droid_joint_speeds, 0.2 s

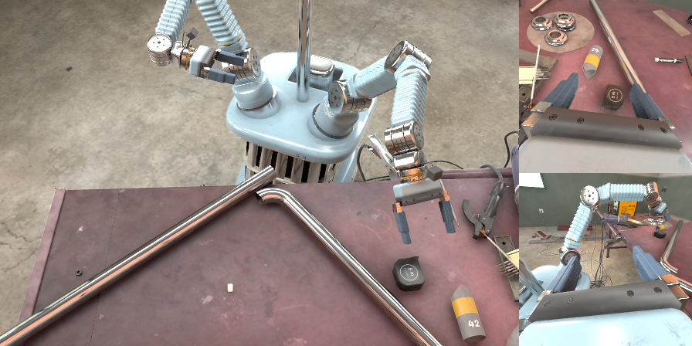R joints -17 -7 -11 112 59 88 64, 331 -69 191, -18 97 -16, 95 22 24, 94. L joints 43 15 38 72 115 -46 41, 615 559 147, 65 53 -55, 61 -79 -4, 94. Torso joints 251. Camera 1308 509 1202, -53 -29 -80, -42 91 -5

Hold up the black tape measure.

[0.00, 0.00, 0.00, 0.01, 0.00, 0.00, -0.01, 0.00, -0.02, 0.33, 0.26, -0.25, 0.24, -0.51, -0.25, 0.00, 0.003]
